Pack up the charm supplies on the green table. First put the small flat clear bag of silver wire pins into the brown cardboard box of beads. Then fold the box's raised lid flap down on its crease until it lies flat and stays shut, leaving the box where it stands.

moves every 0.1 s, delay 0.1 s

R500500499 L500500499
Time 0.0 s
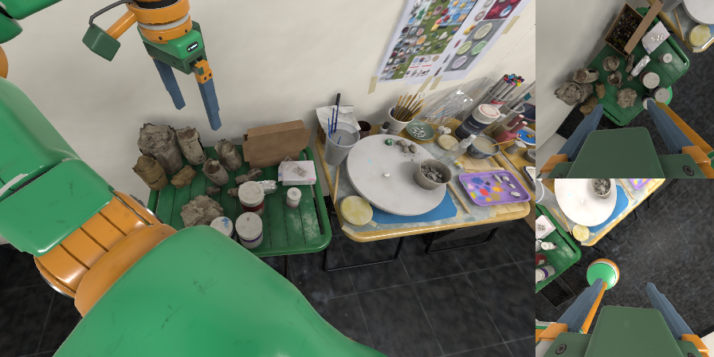C559 R597555253500600500581500441080e583511207 L471572326501600500582499442080e432523294

L499500499500499500500
L498501499500497499500
L497504500498493496500
L496508501497487494500
L496512501495483493500e492513499
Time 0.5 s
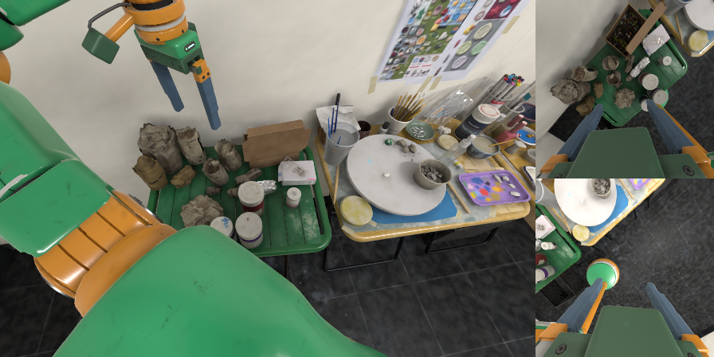C559 R597555253500600500581500441080e583511208 L470573327505600498586495449080e431525294

L497516501493479491500e491517499
L500520501490476489500e491523500
L505525500488474489500
L511529498485474489500e497531506
L520531496482474490500e502535510
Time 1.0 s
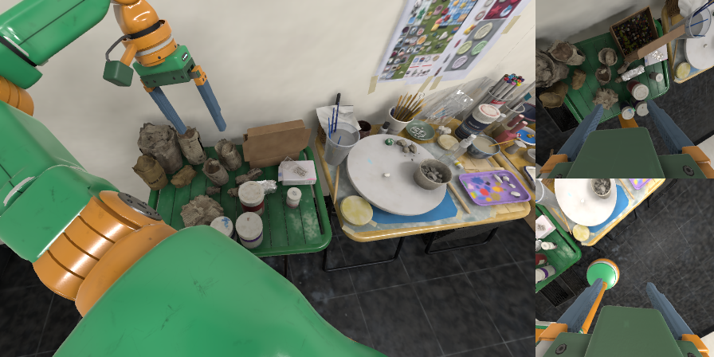C559 R597555253500600500581500441080e583511208 L471584328527595487596472492080e426536295

Re500500500 L529532493479476492500e509538513
L538532490478479495500e516537516
L547529488478483498500e524532519
L552526485479487503500e532527521
L555521483481490507500e539518523
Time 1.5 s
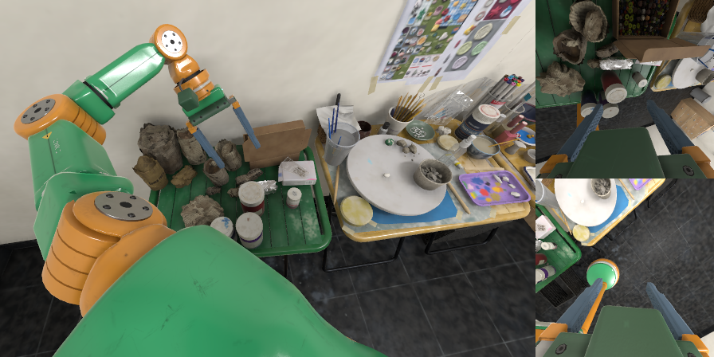C559 R595557255500600500581500441080e582513209 L488603325546582465586470542080e431558303

L554517482485493511500e544508523
L550513483490495516500e547499520
L543509486496495519500e548492517
L535506491503495521500e548486513
R499500498 L528504499509494522500e546479508
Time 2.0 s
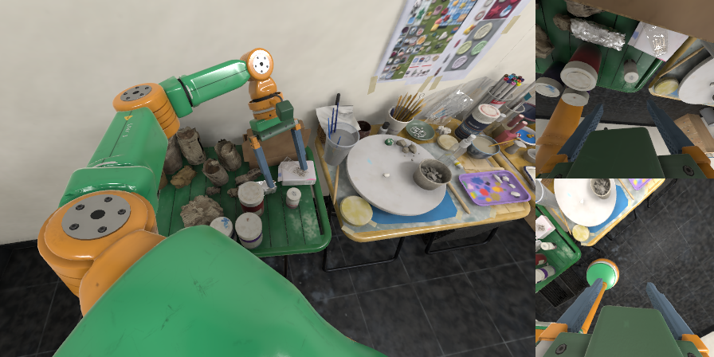C559 R595557255500600500581500441080e581513208 L514611317528583452583504555080e455561314

L521500507514493521500e543473504
L514496515518491519500e537471500
L509491522521490517500e532470495
L505487525522490514500e528470493
L503485526521490511500e524474491
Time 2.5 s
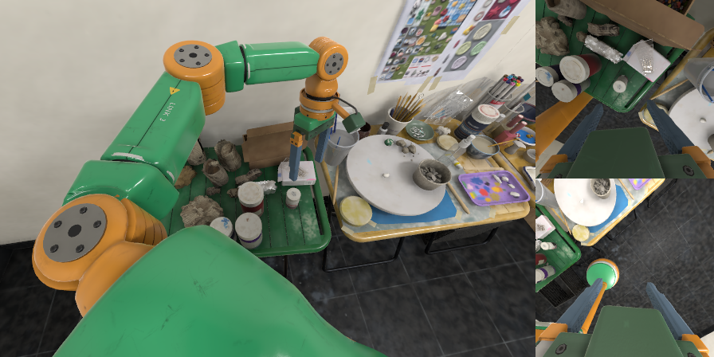C559 R597559256500600500581500441080e583514209 L525611324499598479570516570080e478549317

L501483525519491508500e520479491
L500483522517492506500e516484492
L499486517514494504500e511489494
L499490512509496502500e508492495
L499495505504498501500
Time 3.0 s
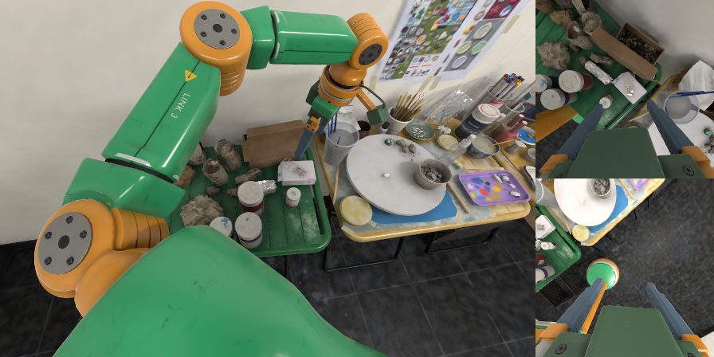C559 R597555253500600500581500441080e583511207 L526599334486599508557502582080e487534310

hold
hold
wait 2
L498500499
L497500498
hold
